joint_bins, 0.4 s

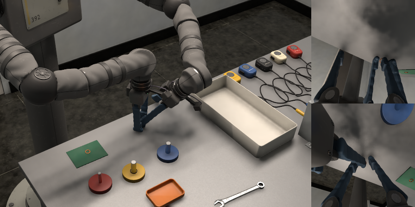R joints 75 10 -96 91 -135 98 -148, 467 44 16, 0 0 -100, 34 -94 0, 36. L joints 70 25 -90 70 -110 119 -157, 450 112 20, -62 -16 -76, 30 -95 -4, 124. Camera 1170 -814 1005, -46 62 -63, 79 62 3

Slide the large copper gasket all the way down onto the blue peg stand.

128 128 128 128 128 128 128 37 130 128 127 126 129 130 125 255
